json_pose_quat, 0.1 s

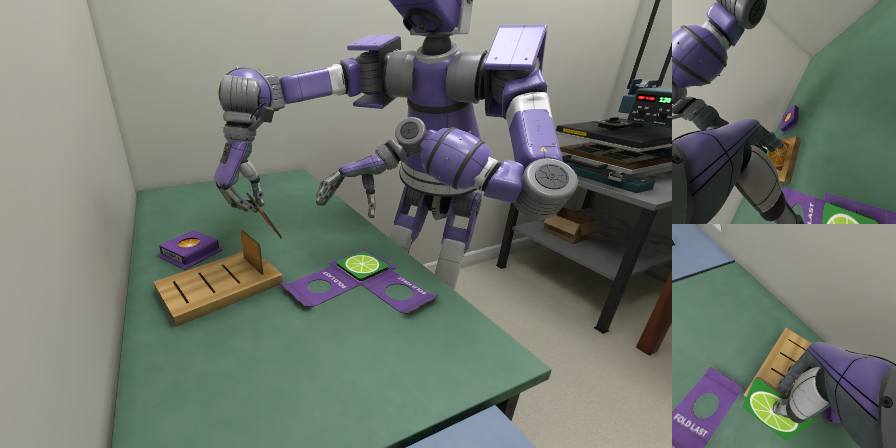R 556 -195 187, -39 23 -89, 85 -29 -44, 0, tips 15 38 125, 21 54 125, 3 51 126, -12 50 121. L 376 -75 144, 38 -6 -93, -36 91 -20, 96, tips 15 15 121, 20 -105 124, 4 -110 124, -13 -110 121. Base. Camera 1069 348 491, -75 -49 -44, -55 84 0
{"right": {"position": [0.556, -0.195, 0.187], "rotation": [0.210, -0.796, -0.559, 0.097], "gripper": 0.000, "thumb": [0.015, 0.038, 0.125], "index": [0.021, 0.054, 0.125], "middle": [0.003, 0.051, 0.126], "ring": [-0.012, 0.050, 0.121]}, "left": {"position": [0.376, -0.075, 0.144], "rotation": [0.181, -0.201, 0.960, -0.068], "gripper": 0.096, "thumb": [0.015, 0.015, 0.121], "index": [0.020, -0.105, 0.124], "middle": [0.004, -0.110, 0.124], "ring": [-0.013, -0.110, 0.121]}, "base": [0.000, 0.000, 0.000]}

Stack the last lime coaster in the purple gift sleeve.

{"right": {"position": [0.528, -0.180, 0.184], "rotation": [0.240, -0.787, -0.554, 0.128], "thumb": [0.016, 0.047, 0.122], "index": [0.020, 0.048, 0.123], "middle": [0.004, 0.047, 0.124]}, "left": {"position": [0.375, -0.085, 0.156], "rotation": [0.218, -0.128, 0.965, -0.074], "index": [0.021, -0.109, 0.122], "middle": [0.004, -0.109, 0.124], "ring": [-0.013, -0.110, 0.120]}}
